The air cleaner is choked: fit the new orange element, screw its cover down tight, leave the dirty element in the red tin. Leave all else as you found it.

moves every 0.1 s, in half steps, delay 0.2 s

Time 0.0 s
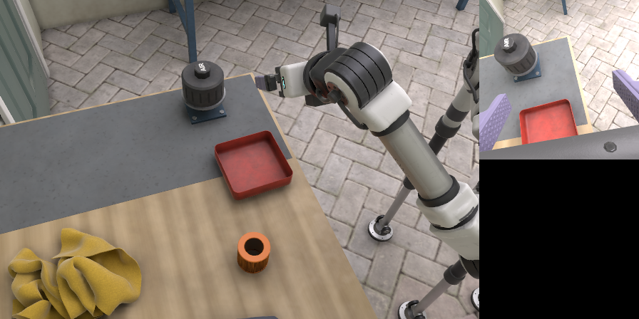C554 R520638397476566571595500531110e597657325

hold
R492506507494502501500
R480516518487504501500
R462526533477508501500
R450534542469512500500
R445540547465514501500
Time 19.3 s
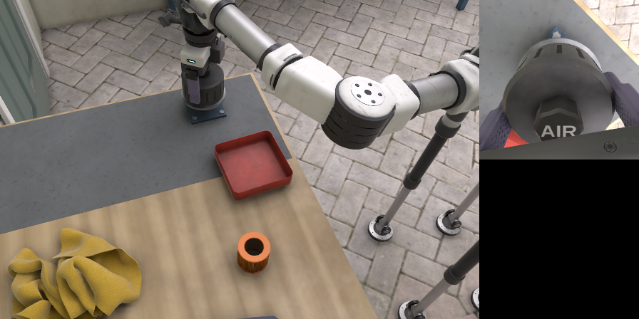C554 R479679430500600499520501598090e544629368

R496500499502382500500
R496500499502380500500
R497500497502380500500
R497500497502382500500
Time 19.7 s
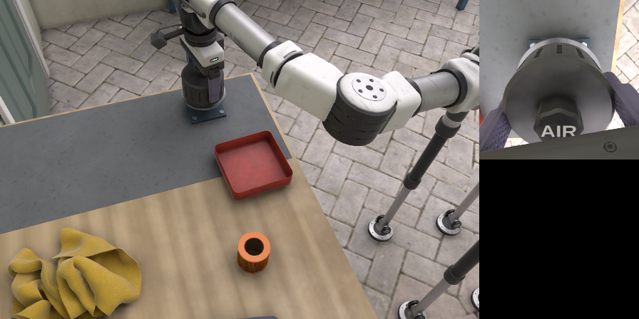C554 R479679431500600499441501580090e544628368

R498500498500382500500
R498500498500390500513
R498500498500428500500
R498500498500470500500
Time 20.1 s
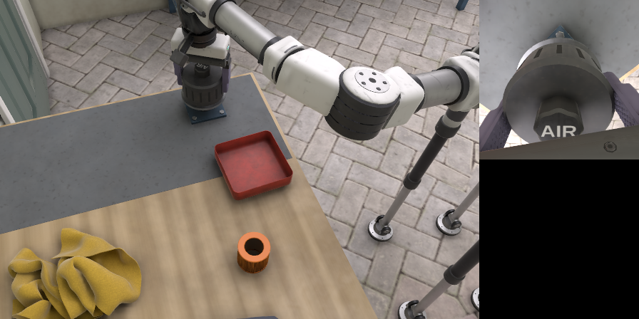C554 R479679431500600500400500499090e544624368

hold
hold
hold
R500500500500508500500
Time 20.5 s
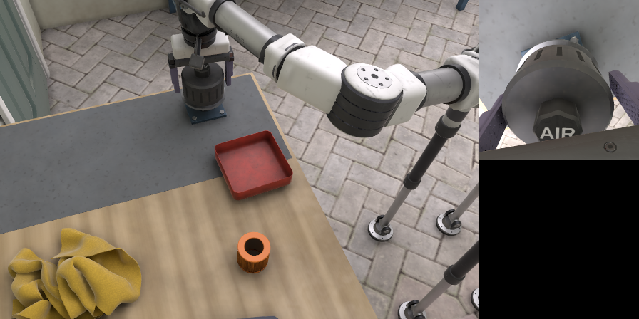C554 R478679430500600500403500477103e545623368

R500500500500546500500
R500500500502588500500
R500502500502612500500e497524495
R500502500500616500500
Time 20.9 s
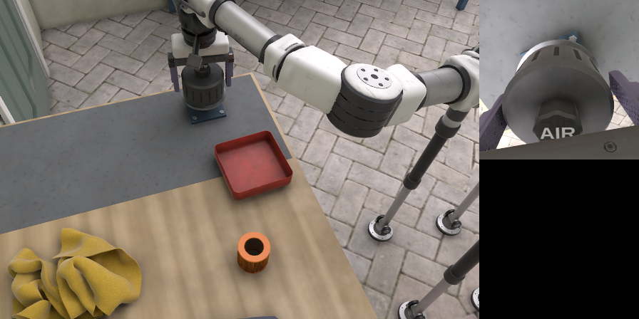C554 R478679430500600500401500490103e544624368

R500500500500616502500
R500498500500616502500
R500500500500618500500
R500500500500618500500
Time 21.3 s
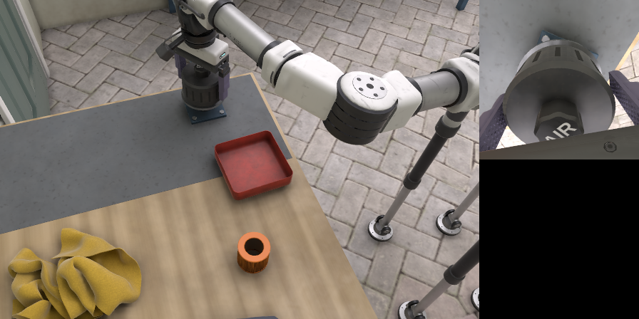C554 R478679430500600500424500565103e544627368

R500500500500616500500
R500500500500616500500
R500500500502616500500
R500500500502616500500
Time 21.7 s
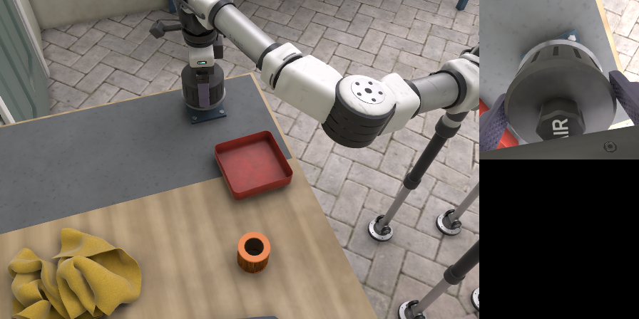C554 R478679430500600500498500600103e544629368

R500500500500616500500
R500500502500618502500
R498500500500618500500
R500500498500616500500
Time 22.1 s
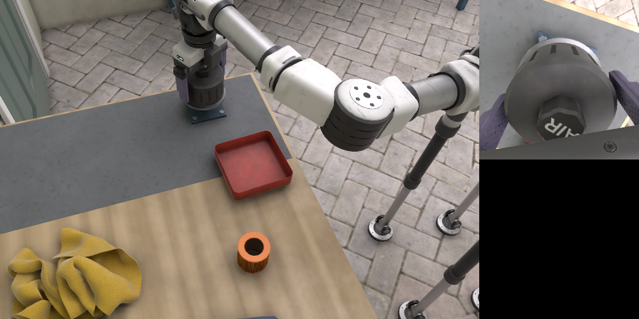C554 R478679430500600500573500568103e543631368

R500500500500616500500
R500500500500616500500
R500500500500616500500e500514498
R500500500500616500500
